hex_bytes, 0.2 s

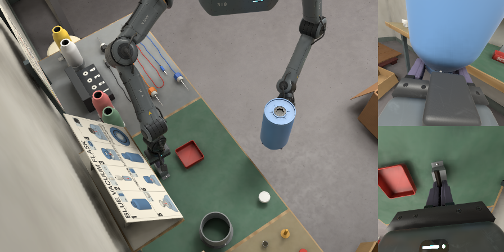R -260 1543 664, -6 100 -3, -84 -7 -53, 9. L 223 1592 760, -35 0 -94, -94 0 35, 67. Camera 1627, -8 88 47, 100 9 0

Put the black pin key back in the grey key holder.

7FF7F9875800800800FFF8008008008008008005F5
